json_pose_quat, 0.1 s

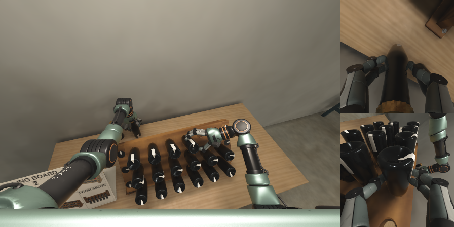R 405 -101 278, -7 88 -47, 51 44 74, 51, tips 0 -34 145, 12 34 147, -12 34 147. L 604 250 110, 0 0 -100, -71 70 0, 44, tips 0 30 145, 12 -32 146, -12 -30 146. Base. Head 0 52. Camera 129 1 862, 62 0 -78, 0 -100 0
{"right": {"position": [0.405, -0.101, 0.278], "rotation": [0.163, -0.209, -0.833, -0.486], "gripper": 0.051, "thumb": [0.000, -0.034, 0.145], "index": [0.012, 0.034, 0.147], "middle": [-0.012, 0.034, 0.147]}, "left": {"position": [0.604, 0.250, 0.110], "rotation": [0.001, 0.384, -0.923, 0.002], "gripper": 0.044, "thumb": [0.000, 0.030, 0.145], "index": [0.012, -0.032, 0.146], "middle": [-0.012, -0.030, 0.146]}, "base": [0.000, 0.000, 0.000], "head": [0.000, 0.900]}

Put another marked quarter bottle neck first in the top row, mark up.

{"right": {"position": [0.411, -0.126, 0.293], "rotation": [0.165, -0.219, -0.830, -0.485], "gripper": 0.056, "thumb": [0.000, -0.037, 0.145], "index": [0.012, 0.037, 0.147], "middle": [-0.012, 0.037, 0.147]}, "left": {"position": [0.608, 0.244, 0.141], "rotation": [-0.005, 0.370, -0.929, 0.020], "gripper": 0.029, "thumb": [0.000, -0.002, 0.132], "index": [0.012, -0.004, 0.138], "middle": [-0.012, -0.004, 0.138]}, "head": [-0.002, 0.900]}
